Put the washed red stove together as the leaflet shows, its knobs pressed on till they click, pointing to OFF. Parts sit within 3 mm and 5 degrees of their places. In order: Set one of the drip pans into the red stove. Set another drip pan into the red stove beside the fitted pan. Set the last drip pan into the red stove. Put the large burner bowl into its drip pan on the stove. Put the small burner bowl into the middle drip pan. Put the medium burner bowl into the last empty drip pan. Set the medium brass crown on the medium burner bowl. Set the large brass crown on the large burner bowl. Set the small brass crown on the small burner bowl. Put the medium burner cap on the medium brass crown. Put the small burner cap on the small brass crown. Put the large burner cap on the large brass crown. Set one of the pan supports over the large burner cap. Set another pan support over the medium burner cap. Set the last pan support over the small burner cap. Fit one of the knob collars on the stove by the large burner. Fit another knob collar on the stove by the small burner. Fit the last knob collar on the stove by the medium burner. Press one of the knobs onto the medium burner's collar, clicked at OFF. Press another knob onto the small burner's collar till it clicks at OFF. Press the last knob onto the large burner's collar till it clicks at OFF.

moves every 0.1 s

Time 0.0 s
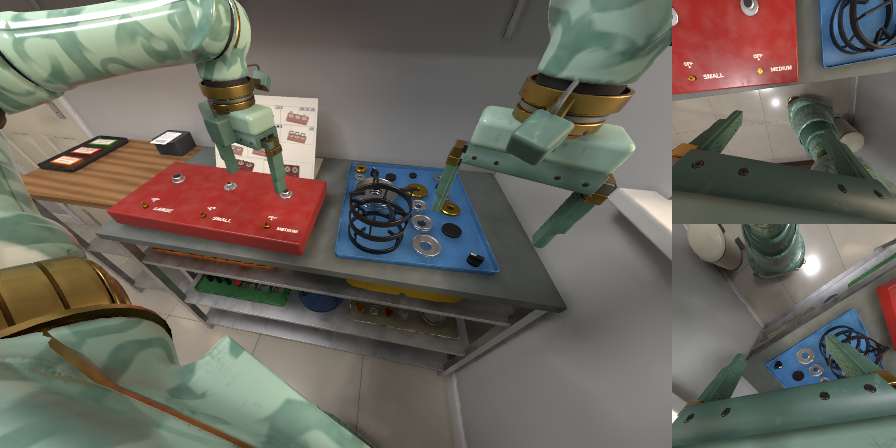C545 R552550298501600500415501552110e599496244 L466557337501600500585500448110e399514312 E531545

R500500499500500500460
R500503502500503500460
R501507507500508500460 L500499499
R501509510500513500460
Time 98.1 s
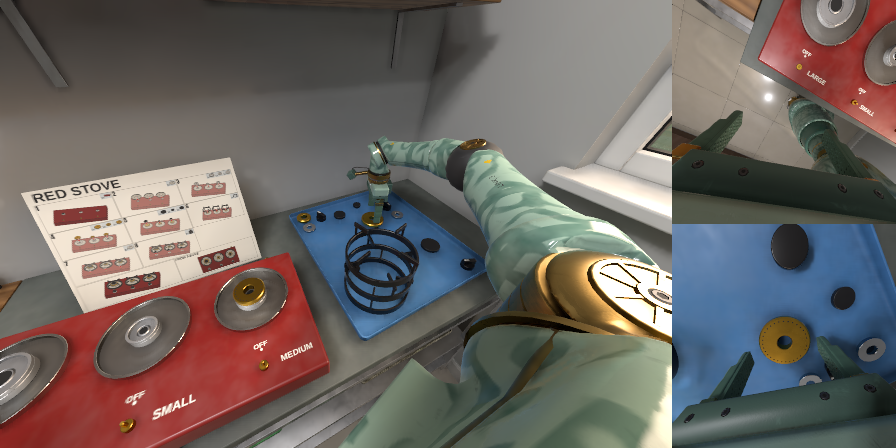C539 R536618404500600500494500600088e566542340 L388559224500600501576500565110e390517152 E459540

R500520501
R501516500
R501511499
R500506499
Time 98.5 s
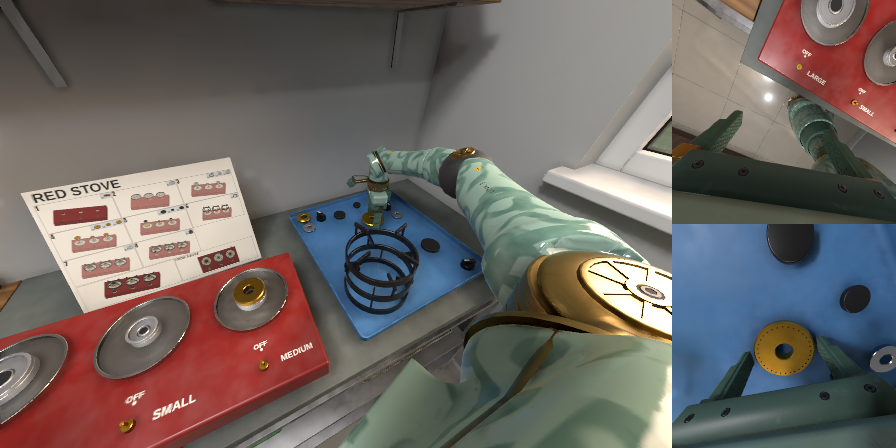C539 R537624404500600500494500600088e564546340 L388559224500600501576500565110e390517152 E459540

hold
hold
R501499500
R501499500500500500460
R500499500500500500460
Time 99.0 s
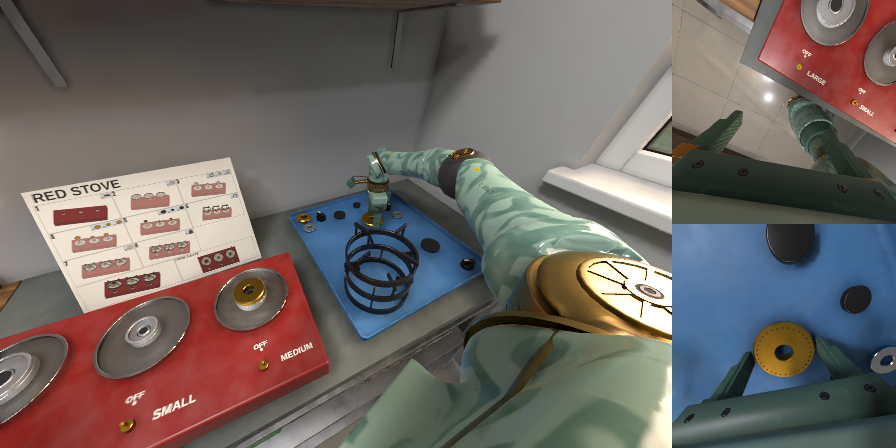C539 R537624404500600500494500600085e564546340 L388559224500600501576500565110e390517152 E459540

R500500500500500500460
R500500500500500500490
R500498500500500500490
R500491500500500500490
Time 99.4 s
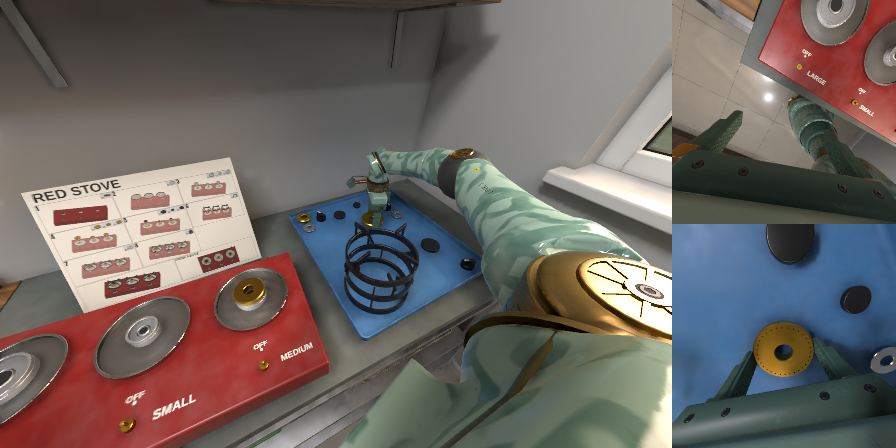C539 R537624404500600500494500600078e563546340 L388559224500600501576500565110e390517152 E459540

R500481499
R499467494
R498456488
R497452479
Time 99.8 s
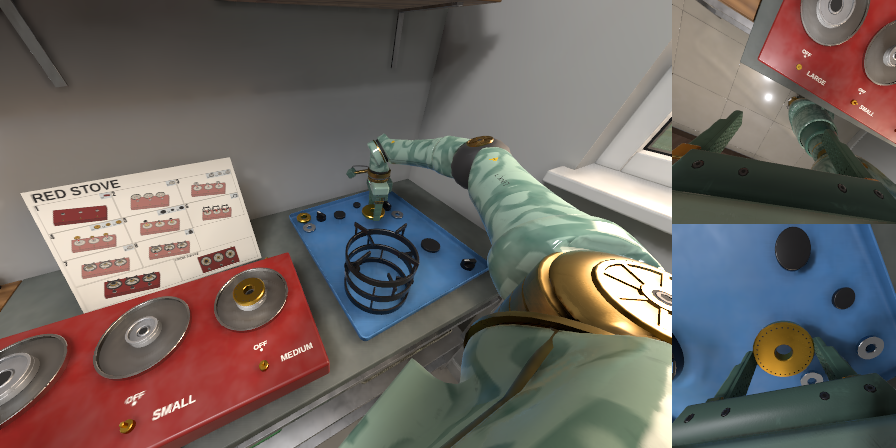C540 R536615402501600500494500600078e570539339 L388559224500600501576500565110e390516152 E459540

R495453471
R494454466499500501500
R493455465
R493457466
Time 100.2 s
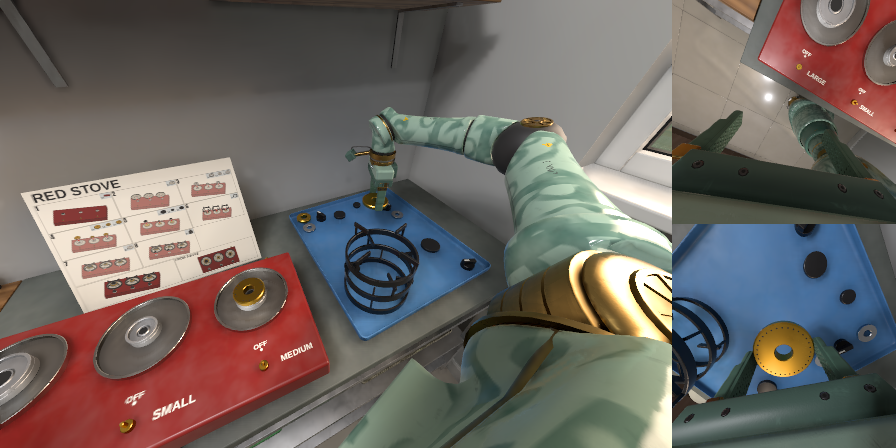C540 R534593389500600501494499600078e582531334 L388559224500600501576500565110e390517152 E459540

R494460469
R495468476
R497478484
R499489492
